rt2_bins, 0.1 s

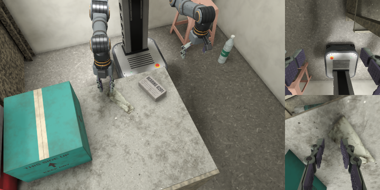R 654 -365 825, 14 -8 -99, 34 94 -3, 34. L 596 96 829, 0 0 -100, 0 -100 0, 106. Camera 1212 -388 1590, -52 18 -84, 32 95 1

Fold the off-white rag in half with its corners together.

0 127 126 126 123 133 126 173 128 128 128 128 128 128 0
